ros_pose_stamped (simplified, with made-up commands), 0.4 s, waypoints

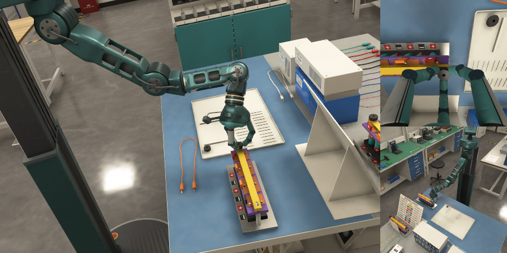R 516 -244 123, 1 -1 -100, 69 72 0, 22, tips 0 -19 152, 17 10 152, -17 10 152. Base. Camera 202 -1139 880, 15 81 -57, 94 -29 -18
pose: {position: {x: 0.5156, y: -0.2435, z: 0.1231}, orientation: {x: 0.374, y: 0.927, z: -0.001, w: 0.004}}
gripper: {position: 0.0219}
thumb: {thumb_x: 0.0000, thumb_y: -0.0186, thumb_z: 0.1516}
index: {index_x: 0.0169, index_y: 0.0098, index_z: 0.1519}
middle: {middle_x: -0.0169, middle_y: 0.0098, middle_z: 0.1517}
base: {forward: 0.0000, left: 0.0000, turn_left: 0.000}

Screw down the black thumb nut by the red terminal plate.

pose: {position: {x: 0.5161, y: -0.2438, z: 0.1234}, orientation: {x: 0.366, y: 0.931, z: 0.002, w: 0.001}}
gripper: {position: 0.0272}
thumb: {thumb_x: 0.0000, thumb_y: -0.0217, thumb_z: 0.1520}
index: {index_x: 0.0195, index_y: 0.0117, index_z: 0.1524}
middle: {middle_x: -0.0193, middle_y: 0.0113, middle_z: 0.1521}
